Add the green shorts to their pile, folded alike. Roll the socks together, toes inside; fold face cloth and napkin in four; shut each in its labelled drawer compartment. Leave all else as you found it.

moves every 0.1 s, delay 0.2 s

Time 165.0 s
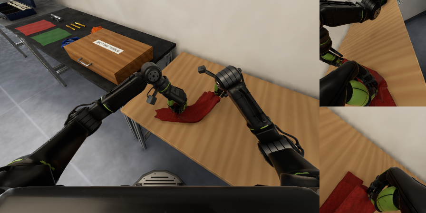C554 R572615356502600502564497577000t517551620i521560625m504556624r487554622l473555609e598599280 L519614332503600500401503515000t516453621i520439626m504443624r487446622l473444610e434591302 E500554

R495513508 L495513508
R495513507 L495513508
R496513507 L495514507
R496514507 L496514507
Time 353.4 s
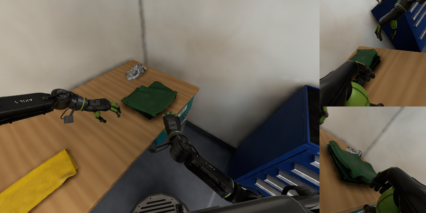C548 R502628344488583554482444581039t514520624i521574625m504575625r487575622l473576609e577623261 L432618345519598509412521457060t515491624i521416625m504416625r487415622l472413609e381542269 E488548

hold
hold
hold
hold
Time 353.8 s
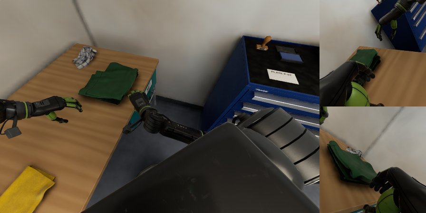C557 R466625341472583548457444571039t514520624i521574625m504575625r487575622l473576609e563621286 L400616320515598515431521431060t515491624i521416625m504416625r487415622l472413609e375539232 E469557

hold
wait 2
R507500505500497500500
R513502511500494500500
R520505517500491501500
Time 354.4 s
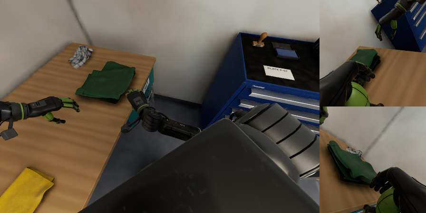C557 R465625341470583547456444570039t514520624i521574625m504575625r487575622l473576609e563621287 L399616319514598515432521430060t515491624i521416625m504416625r487415622l472413609e375539230 E469557

R524508522501488501500
R525510524501487501500
R523512523500486501500
R520514522500486501500
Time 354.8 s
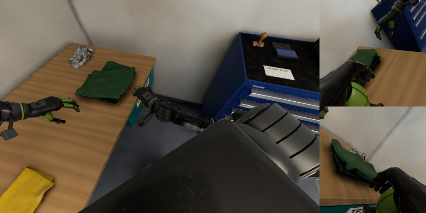C557 R473628349463583543446444562040t514520624i521574625m504575625r487575622l473576609e576614294 L399616319514598515432521430060t515491624i521416625m504416625r487415622l472413609e375539230 E469557

R517514523501487501500
R515517523501486501500
R514520522500486501500
R512523521500487501500
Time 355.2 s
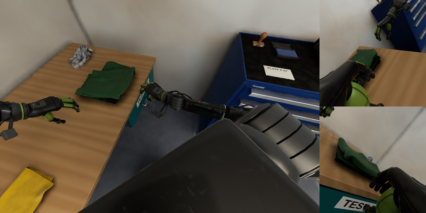C557 R480634358455582536436443551040t514520624i521574625m504575625r487575622l473576609e589601303 L399616319514598515432521430060t515491624i521416625m504416625r487415622l472413609e375539230 E469557

R511524519500488500500
R509523516500489500500
R507521513501490501500
R504516509500493501500
